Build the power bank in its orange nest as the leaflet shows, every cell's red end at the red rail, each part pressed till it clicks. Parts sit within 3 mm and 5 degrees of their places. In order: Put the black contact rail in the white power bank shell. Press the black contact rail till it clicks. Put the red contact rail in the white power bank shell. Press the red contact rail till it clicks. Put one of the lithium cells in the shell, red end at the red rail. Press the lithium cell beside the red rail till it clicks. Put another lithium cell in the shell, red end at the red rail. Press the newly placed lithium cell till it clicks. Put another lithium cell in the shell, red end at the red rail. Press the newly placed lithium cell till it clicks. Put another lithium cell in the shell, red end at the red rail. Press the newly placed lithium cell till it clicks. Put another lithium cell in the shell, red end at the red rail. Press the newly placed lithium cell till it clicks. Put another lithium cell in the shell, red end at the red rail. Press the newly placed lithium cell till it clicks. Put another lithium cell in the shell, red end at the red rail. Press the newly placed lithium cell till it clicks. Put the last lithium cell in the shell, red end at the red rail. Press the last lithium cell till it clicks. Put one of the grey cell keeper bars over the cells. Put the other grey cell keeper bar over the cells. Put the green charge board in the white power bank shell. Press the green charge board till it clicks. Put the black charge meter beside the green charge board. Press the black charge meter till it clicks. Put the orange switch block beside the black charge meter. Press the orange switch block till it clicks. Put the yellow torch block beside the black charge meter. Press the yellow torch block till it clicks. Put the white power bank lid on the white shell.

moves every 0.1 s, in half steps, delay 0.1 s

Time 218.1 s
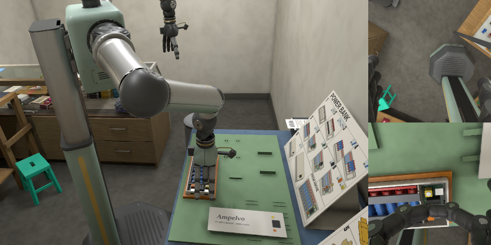C530 R509668439500600500485500401000t500491628i523581644m500504630r477585642e476561383 L479610618499600500533500406126t500576645i523426647m500426647r477426647e415505644

Rt500500501i500500501m500499500r500496502
Rt500493507i500500501m500506506r500498501
Rt500474517i500499500m500528517r500497501
Rt500451519i500495502m500551519r500495502
Rt500442510i500495501m500557510r500495502
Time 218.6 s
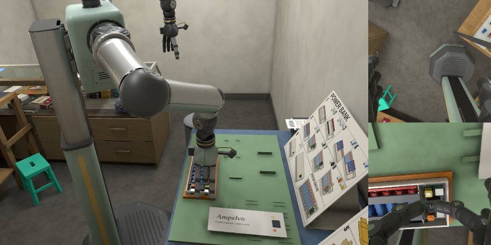C530 R509668439500600500485500401010t500484635i523579645m500512638r477580644e476561383 L478610618499600500533500406126t500576645i523426647m500426647r477426647e415505644

Rt500457502i500497501m500538501
Rm500519497r500498501
Rt500489497m500512497
Rt500493498m500508498
R499498497t500498498i500498500m500501498r500498500
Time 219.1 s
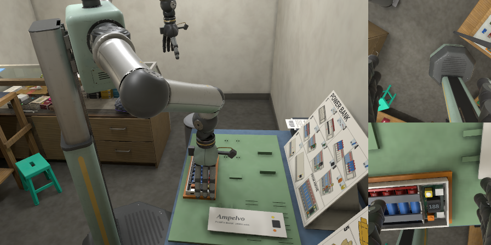C530 R509668439500600500485500401125t500428646i523574646m500571648r477574646e476561383 L478610618499600500533500406126t500576645i523426647m500426647r477426647e415505644

R512494482t500503499i500494500m500494499r500494500
R527488464t500508499i500491500m500491500r500491500
R534486455t500510500i500490500m500490500r500490500
R534488455t500510500i500490500m500490500r500490500
R534490455499500502500t500508500i500490500m500496500r500490500
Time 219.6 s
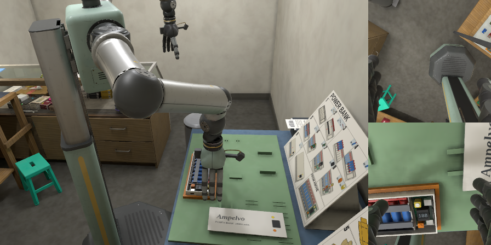C530 R515666432500600501485501401109t500435645i523563647m500562647r477563647e473560382 L478610618499600500533500406126t500576645i523426647m500426647r477426647e415505644

R534490455t500506500i500495500m500496500r500496500
R532492454i500501500m500500499r500501500
R532496454t500500501i500498500m500495500r500498500
R534500455t500496499i500499500m500499500r500499500
R535504453t500500499i500497500m500498500r500497500
